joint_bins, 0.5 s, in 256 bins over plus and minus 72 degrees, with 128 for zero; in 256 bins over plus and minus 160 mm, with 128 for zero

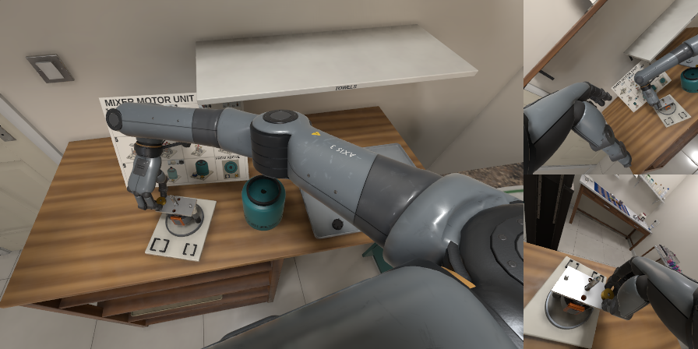R joints 76 3 -70 43 111 -82 -94, 527 128 1025, 0 0 -100, -78 62 0, 15, tips 16 31 123, 25 65 125, 6 60 123, -13 42 57. L joints 16 88 43 124 110 -104 25, 391 329 1486, 0 1 -100, -94 34 0, 96, tips 17 13 122, 29 -106 123, 6 -107 125, -18 -107 121. Torso joints 844. Base. Head -20 54. Camera 121 -24 1589, 56 -20 -81, -34 -94 0

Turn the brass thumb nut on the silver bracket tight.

128 131 124 133 131 131 129 1 128 128 128 128 128 128 128 128 128 128 128 128 128 128 128 129 128 128 128 255 128 128 128 128 128 128 128 128 128 128 128 128 129 128 128 128 128 128
